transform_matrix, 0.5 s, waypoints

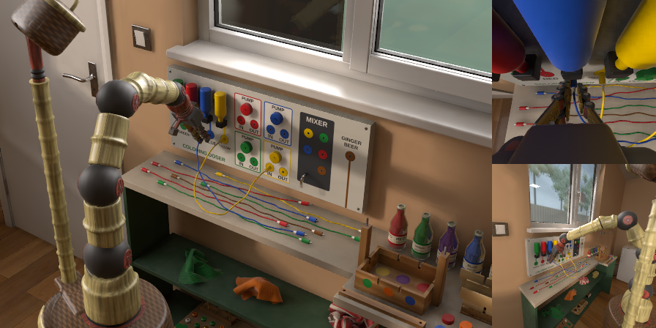R 581 423 167, 53 23 -82, 39 -92 -1, 12. Base. Camera -512 -1530 1346, 47 73 -50, 84 -54 0
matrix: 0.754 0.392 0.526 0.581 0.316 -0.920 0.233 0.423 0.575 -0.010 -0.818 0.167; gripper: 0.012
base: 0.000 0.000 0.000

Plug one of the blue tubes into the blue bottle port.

matrix: 0.733 0.404 0.547 0.592 0.340 -0.915 0.219 0.427 0.589 0.026 -0.808 0.167; gripper: 0.006
